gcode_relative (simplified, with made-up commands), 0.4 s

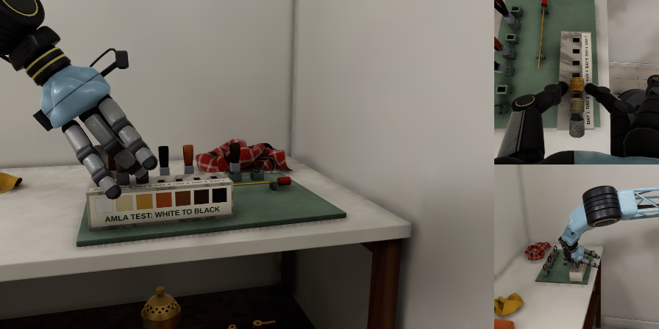R 600 -372 105, -17 -59 -79, -96 26 1, 30, tips 0 -28 176, 30 122 159, 0 26 178, -30 123 158. Camera -51 -203 246, 85 -49 -22, -50 -87 0

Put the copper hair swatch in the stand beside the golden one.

G91 G1 X6.3 Y-6.4 Z53.7 A0.0 B0.0 C0.0 S30.8
